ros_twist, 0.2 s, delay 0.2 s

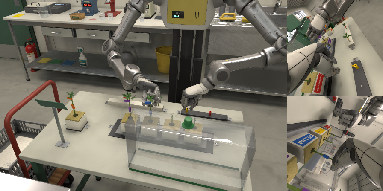R 649 -79 164, 96 16 -24, -16 99 2, 0, tips 19 44 122, 20 58 123, 7 49 67, -11 46 61. L 507 80 82, 4 -10 -99, -35 93 -11, 7, tips 16 -34 134, 17 -67 136, 7 -47 80, -11 -44 71. Base. Camera 1500 142 776, -81 -24 -54, -27 96 -3

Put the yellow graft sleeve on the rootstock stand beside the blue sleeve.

right_twist: {linear: {x: -0.003, y: 0.000, z: -0.016}, angular: {x: 0.00, y: 0.00, z: 0.00}}
right_gripper: {position: 0.000}
right_thumb: {thumb_x: 0.000, thumb_y: 0.000, thumb_z: 0.000}
right_index: {index_x: 0.000, index_y: 0.000, index_z: 0.000}
right_middle: {middle_x: 0.000, middle_y: 0.000, middle_z: 0.000}
right_ring: {ring_x: 0.000, ring_y: 0.000, ring_z: 0.000}
left_twist: {linear: {x: -0.058, y: -0.015, z: -0.008}, angular: {x: 0.01, y: 0.00, z: -0.74}}
left_gripper: {position: 0.007}
left_thumb: {thumb_x: 0.000, thumb_y: 0.000, thumb_z: 0.000}
left_index: {index_x: 0.000, index_y: 0.000, index_z: 0.000}
left_middle: {middle_x: 0.000, middle_y: 0.000, middle_z: 0.000}
left_ring: {ring_x: 0.000, ring_y: 0.000, ring_z: 0.000}
cmd_vel: {linear: {x: 0.000, y: 0.000}, angular: {z: 0.00}}
